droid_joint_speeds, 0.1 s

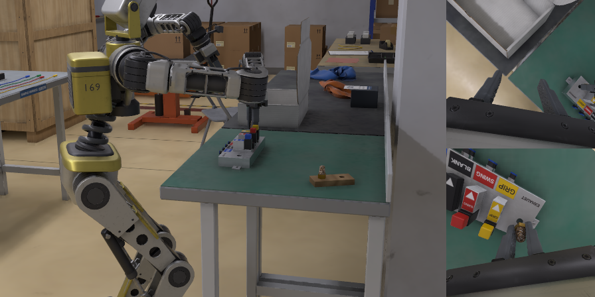R joints 82 22 -82 95 -97 95 -116, 438 -49 870, 0 1 -100, -14 99 1, 18. L joints 116 60 -96 132 -98 85 73, 409 200 1005, 50 0 -87, 0 -100 0, 64. Torso joints 335. Base. Camera -251 -1860 1340, 30 92 -27, 95 -31 -1

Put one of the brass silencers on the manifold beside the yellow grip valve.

[-0.01, 0.02, -0.01, 0.00, -0.01, -0.02, -0.02, 1.00, 0.00, 0.00, 0.00, -0.01, 0.00, 0.00, 0.00, 0.42, -0.001, 0.000, 0.000, 0.00]
